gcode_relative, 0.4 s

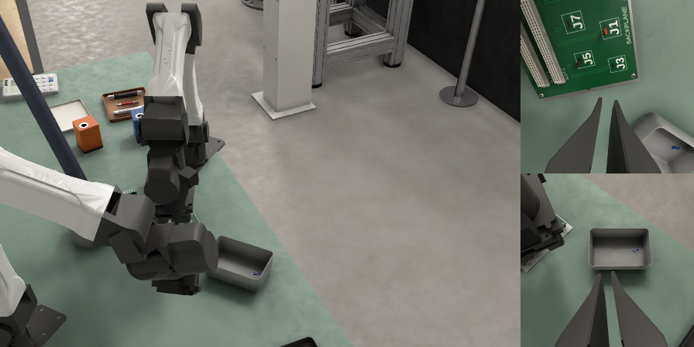R 299 -58 167, -2 70 -71, 97 17 14, 10. L 176 66 72, 3 2 -100, 89 46 3, 12. Camera 720 -691 916, -34 70 -63, 90 44 0

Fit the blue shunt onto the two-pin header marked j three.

T1 G91 G1 X13.7 Y-18.7 Z5.5 A0.0 B-1.8 C-3.5 S10.3
T2 G91 G1 X70.0 Y-8.9 Z2.8 A-1.3 B1.5 C-36.6 S11.9
